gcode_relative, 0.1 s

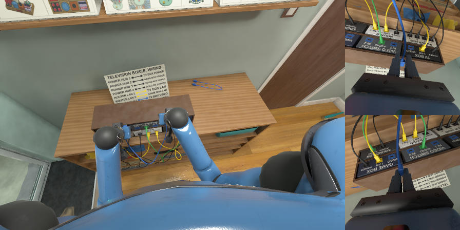R 451 -35 224, 50 15 -85, -1 98 18, 10. L 415 167 220, 50 0 -87, 0 100 0, 17. Base. Camera 98 -9 833, 52 -9 -85, -17 -99 0

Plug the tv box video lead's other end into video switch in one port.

T1 G91 G1 X0.0 Y0.0 Z0.0 A0.0 B0.0 C0.0 S0.0
T2 G91 G1 X0.0 Y0.0 Z0.0 A0.0 B0.0 C0.0 S0.0
M100 (base) -1.8 9.0 0.0
